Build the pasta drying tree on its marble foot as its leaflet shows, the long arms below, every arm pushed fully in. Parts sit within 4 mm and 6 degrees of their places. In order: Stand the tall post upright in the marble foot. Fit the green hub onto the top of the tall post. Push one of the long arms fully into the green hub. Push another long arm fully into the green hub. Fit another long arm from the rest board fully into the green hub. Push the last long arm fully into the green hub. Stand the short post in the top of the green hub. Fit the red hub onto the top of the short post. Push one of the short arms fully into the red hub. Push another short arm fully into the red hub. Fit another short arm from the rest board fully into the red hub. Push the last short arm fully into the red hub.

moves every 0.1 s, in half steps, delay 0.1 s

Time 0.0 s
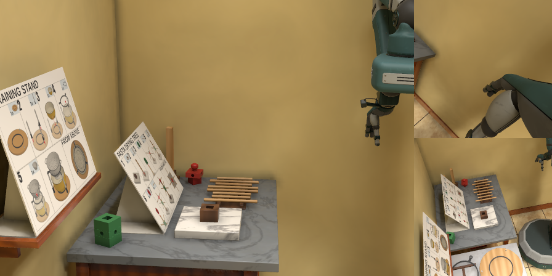C515 R648630729499600500504500600096t515488623i521606624m504606625e652500742

hold
B504500498
B516500491
B531500483
B544499475
B553499470
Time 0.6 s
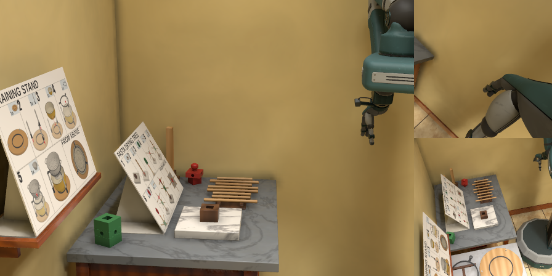C515 R642630733499600500507500600096t515488623i521606624m504606625e648500745

B557498468
R503500501 B557498468
B552499472
B543499478
B530499483
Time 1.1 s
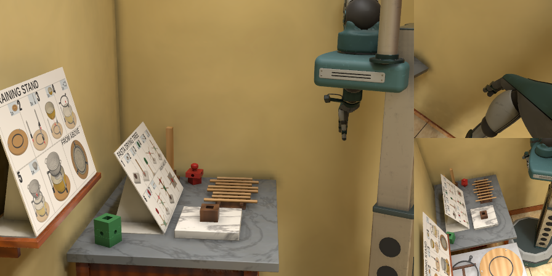C515 R625630749500600500518500598096t515488623i521606624m504606625e632500760

B515500491
hold
R502498496
hold
hold
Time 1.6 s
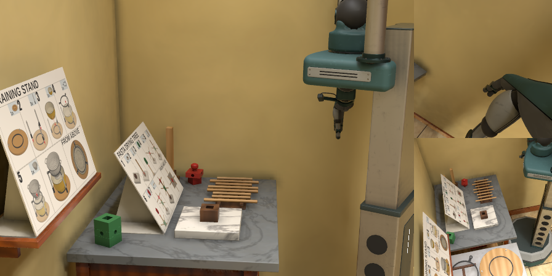C515 R622630751499600500521500598096t515488623i521606624m504606625e628499764

hold
hold
hold
R500502500
R498510501e500510500
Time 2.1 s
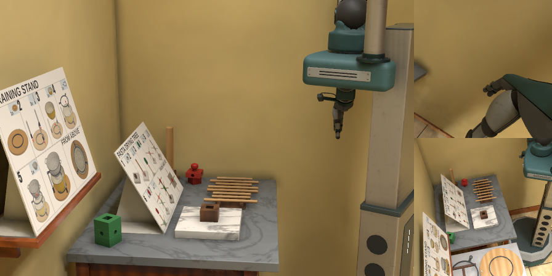C515 R622630751499600500521500598096t515488623i521606624m504606625e628499764

R500520500e500520500
R500526500e500526500
R500534500e500534500
R500544500e500544500
R500550500e501552502
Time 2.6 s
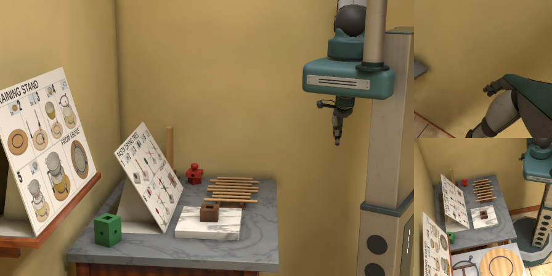C515 R622637752499600500521500598096t515488623i521606624m504606625e628506764

R500546500e501548502
R500540500e500542500
R500542500e500542500
R500542500e500544500
R500538500e500538500
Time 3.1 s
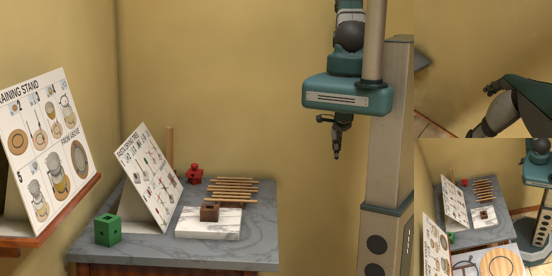C515 R622650752499600500521500598096t515488623i521606624m504606625e628519764

R500536500e500536500
R500536500e500536500
R500536500e500536500
R500538500e500538500
R500538500e500538500
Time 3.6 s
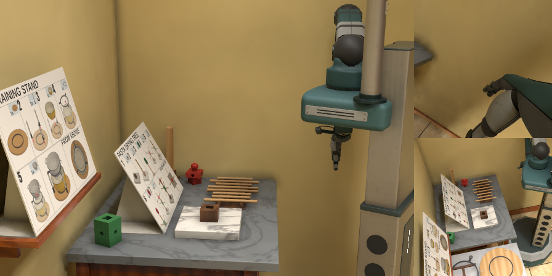C515 R622660752499600500521500598096t515488623i521606624m504606625e628529764

R500538500e500538500
R500536500e500536500
R500534500e499534498
R500540500e500540500
R500542500e500542500
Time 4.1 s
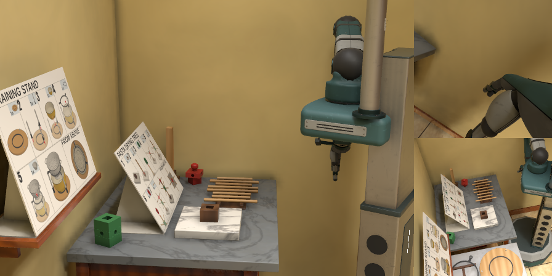C515 R622672752499600500521500598096t515488623i521606624m504606625e628542764

R500540500e500540500
R500538500e500538500
R500538500e500538500
R500538500e500538500
R500538500e500538500
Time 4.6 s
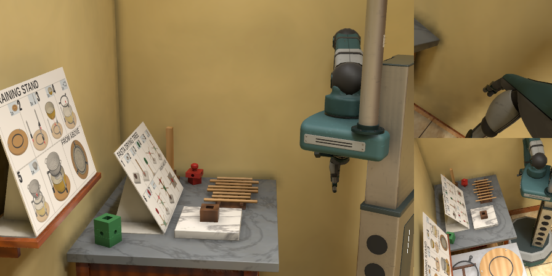C515 R622683752499600500521500598096t515488623i521606624m504606625e628552764

R500536500e500536500
R500534500e500536500
R500532500e500532500
R500532500e499530498
R500534500e499532498
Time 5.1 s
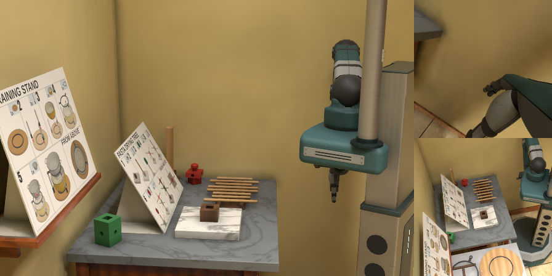C515 R622691752499600500521500598096t515488623i521606624m504606625e628560764

R500532500e499530498
R500524500e500524496
R499516498e501516497
R499508498
hold
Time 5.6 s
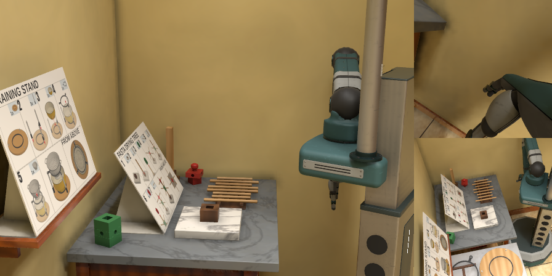C515 R622697751499600500521500598096t515488623i521606624m504606625e628567764

hold
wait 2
Ri499500500m500496500
Ri497500500m500476497
Ri496500500m501450480
Ri495500500m502446456
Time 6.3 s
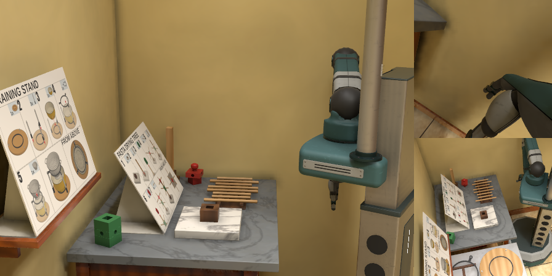C515 R622698752499600500521500598094t515488623i519606624m504589624e628567764

Rm501468457
Rm501489475
hold
Rm501499495
hold
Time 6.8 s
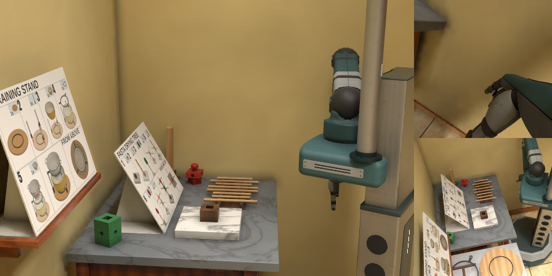C515 R622698752499600500521500598072t515488623i515605624m506544578e628567764

Rt500501501i500498501
R484498505500492500500t500512502i500483502
R460494511497480499500t500512501
R427488519496466498500t500513501i500488500
R398476525497454495500i500491499
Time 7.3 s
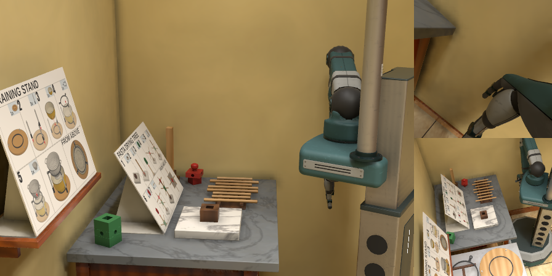C515 R616697753500600499511501599054t515497625i515589626m507544574e623566764

R383466528497446495500i500490500
R377456525500446493500t500503498i500494500
R376446520504446495500t500507499i500495500
R377442518506450494500t500510500i500496500
R377440518506452494500t500506500i500499500
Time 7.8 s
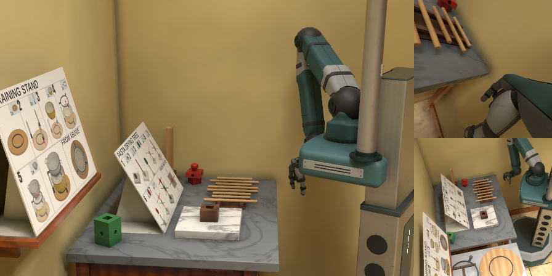C515 R586686760507600501462502593037t515509624i515578625m507544574e593548755

R378440516506454494500t500508500i501489499m500500499
R378440516507458496500t500503500i500499500m499500500
R377440518508460497500t500503500
R377438518510462496500m500500501
R380438518510464496500
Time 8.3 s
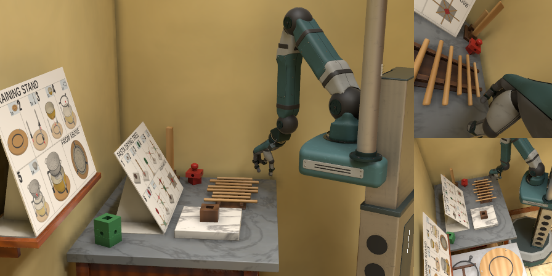C515 R554670766510599511429499570028t515516625i515575625m506544574e579531734

R381440517508468497500
R380440515508470497500
R380440515508470497500
R383440516510472496500
R383440516510474496500
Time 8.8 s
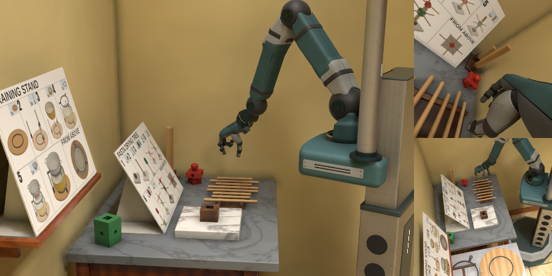C515 R523653771509597522411498546028t515517625i515576625m506544575e575524721

R383442516509476499500
R383442516509476499500
R383442516511476498500
R385442519511478498500
R385446524511480498500
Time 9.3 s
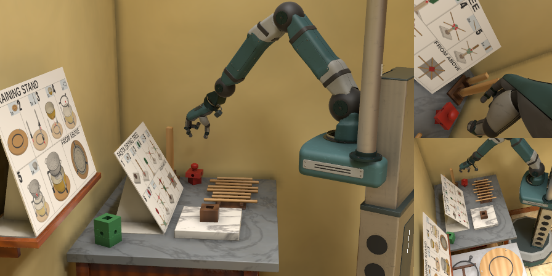C515 R491637777506594533403498524028t515517625i515576625m506544575e569526717

R393454529508484497500
R406466537506488499500
R426476536506492499500
R450484529503494498500
R472492515
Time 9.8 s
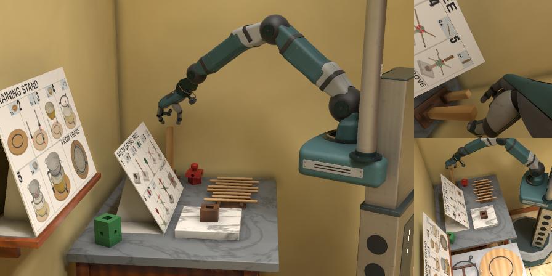C515 R467627786505592539401500512028t515517625i515576625m506544575e559536721

R489498505
R498500501
hold
Rt500502500i500499500
R504510500t500504500i500497500m500500499
R509522499497504502500t501510499i501490499m500500497
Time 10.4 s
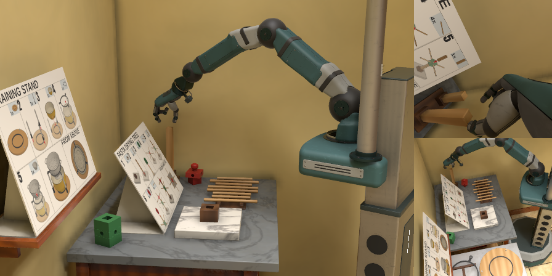C515 R464626788505592539401500512027t515517625i515576625m506544575e557539722

R511534503494508501500t500505499i500496499m500500499
R511540507496506500500t500498500i500502500m500500501
R508538509498504501500
R503530508
R501520506500502500500
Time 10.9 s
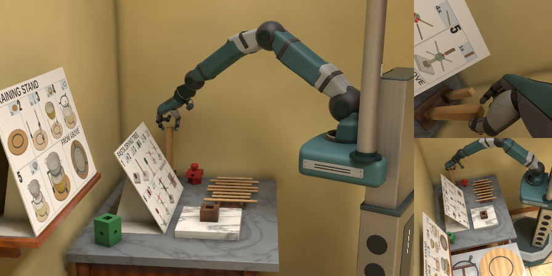C515 R467635789506593537401500516022t516521624i516573625m506544574e556542724

hold
hold
R500498500500500500500t500502500
Rt500505500i500496500
R500500500
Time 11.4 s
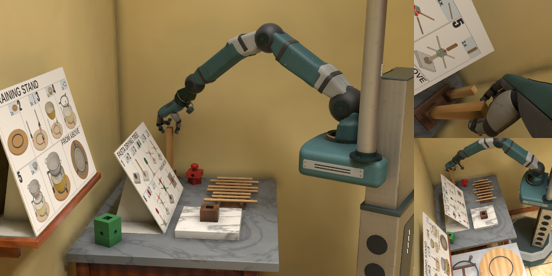C515 R467638789506593536401500517023t516521624i516574625m506544574e555543725

Rt499505500i499496500
Rt499504500i499496500
Rt500504500i500496500
Rt500504500i500495500
Rt500504500i500495500
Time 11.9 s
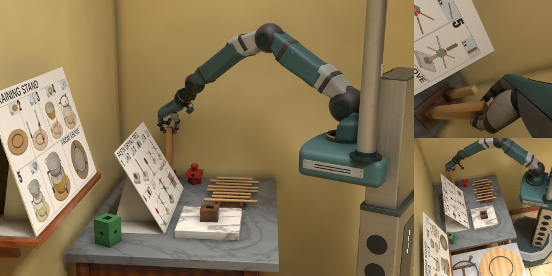C515 R467638789506593536401500517013t515528624i515567625m506544574e555543725

Rt500504500i500495500
Rt500502499i500497499
Rt501506498i501494498m500500498
Rt501511497i502490497m500500497
Rm500500497
Rm500500497
Ri501490497m500500497
Rm500500497
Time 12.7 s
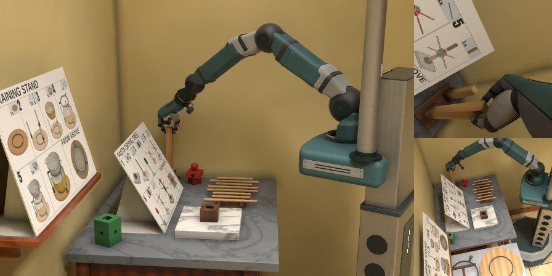C515 R467638789506593536401500517009t515530624i516564625m507544570e555543725

hold
Rm500500497
R500482500
R500454500t501511497m500500497
R509430499500502500500
R522418498497504499500m500501497
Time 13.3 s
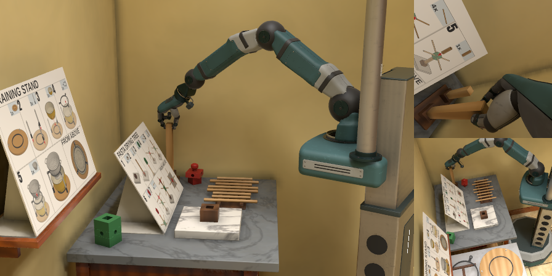C515 R467631789506593536401500517009t515530624i515564625m507544565e556541724

R545408496494508499500
R566402497494510499500
R578398485492512498500
R578400463487514498500
R568414435486512500500
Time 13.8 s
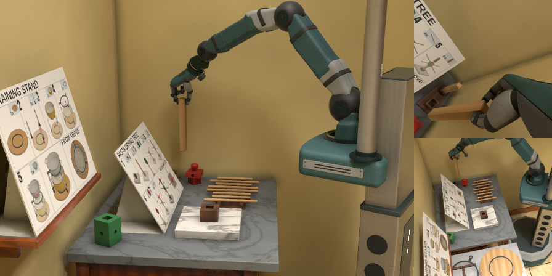C515 R482606786509595531403501525010t515530624i515564625m507545563e569525717

R553432406484510501500
R534452385482508502500
R521470371480506503500
R513484365482502502500
R509492363481500500500
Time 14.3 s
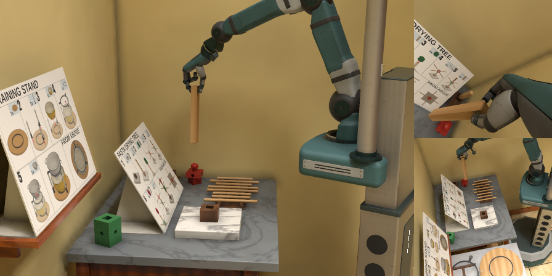C515 R493592757508598516405503532010t515530624i515564625m507545563e587511700

R505502360482498497500
R504516361483494496500
R502534362484492493500
R501550365486488492500
R499566373489486490500
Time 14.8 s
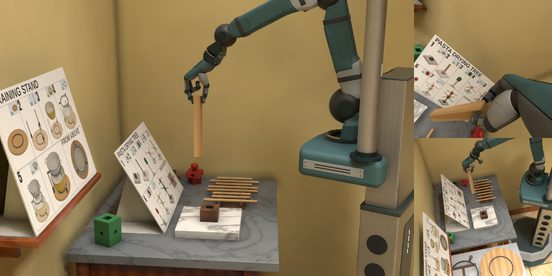C515 R495596722511599502404510527010t515530624i515564625m507545563e596508690

R499580381491484489500
R499584395494484490500
R498578409495488491500
R499566434496492493500
R499554461498494497500
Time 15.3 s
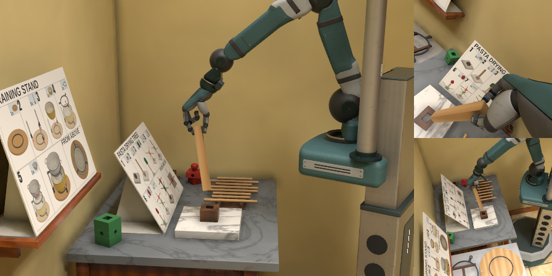C515 R496616696519598498403520513010t515530624i515564625m507545563e588509687

R499534479
R499514491
hold
R501500497
hold
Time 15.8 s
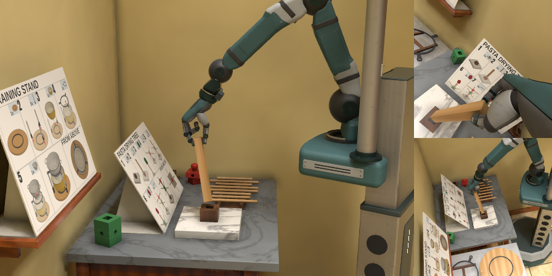C515 R496622692520598497403520511010t515530624i515564625m507545563e583511687

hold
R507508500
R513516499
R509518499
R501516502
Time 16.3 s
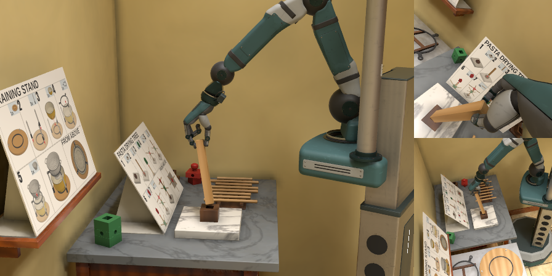C515 R498625692520598497403520511010t515530624i515564625m507545563e583511687

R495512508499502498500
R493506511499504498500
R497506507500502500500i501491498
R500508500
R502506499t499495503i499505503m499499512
